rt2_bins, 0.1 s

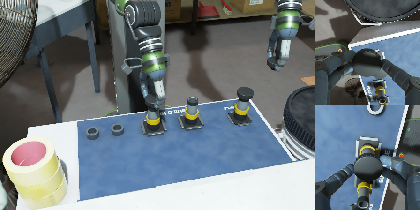R 538 -57 121, 0 0 -100, -98 -19 0, 40, tips 0 -28 145, 12 28 147, -12 28 146. L 533 313 197, 0 0 -100, 95 -32 0, 40, tips 0 29 145, 12 -27 146, -12 -28 146. Base. Camera 1228 -201 663, -76 17 -63, 22 98 0

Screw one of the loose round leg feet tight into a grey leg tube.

0 128 128 128 128 128 107 204 128 128 128 128 128 128 128 128 128 128 128 128 128 128 128 204 128 128 128 128 128 128 128 128 128 128 128 128
